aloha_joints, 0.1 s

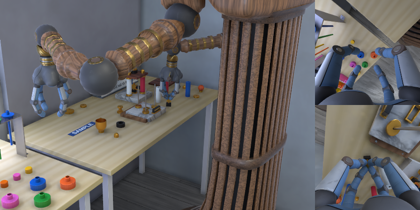R joints 71 64 -112 119 53 -83 68, 532 -289 60, 7 -1 -100, 97 -22 7, 10, tips 0 -16 177, 15 -1 177, 0 14 176, -11 0 170. L joints 100 78 -91 123 79 -96 112, 445 561 268, 0 0 -100, 0 -100 0, 69, tips 0 45 179, 44 0 179, 0 -44 179, -44 0 179. Torso joints 384. Base. Camera -778 1442 874, 58 -72 -37, -77 -63 2
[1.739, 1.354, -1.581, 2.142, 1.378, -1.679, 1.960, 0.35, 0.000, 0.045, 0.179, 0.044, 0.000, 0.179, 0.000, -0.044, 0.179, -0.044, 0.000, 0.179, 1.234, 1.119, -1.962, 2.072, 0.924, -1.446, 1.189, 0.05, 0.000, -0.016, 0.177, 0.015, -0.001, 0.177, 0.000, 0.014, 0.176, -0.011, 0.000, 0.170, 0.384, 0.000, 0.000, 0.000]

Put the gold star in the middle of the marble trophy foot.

[1.738, 1.355, -1.580, 2.142, 1.379, -1.680, 1.960, 0.36, 0.000, 0.045, 0.179, 0.045, 0.000, 0.179, 0.000, -0.045, 0.179, -0.044, 0.000, 0.179, 1.237, 1.117, -1.964, 2.070, 0.923, -1.440, 1.185, 0.00, 0.000, -0.005, 0.171, -0.001, 0.000, 0.167, 0.000, -0.002, 0.167, -0.007, 0.000, 0.169, 0.383, 0.000, 0.000, 0.000]
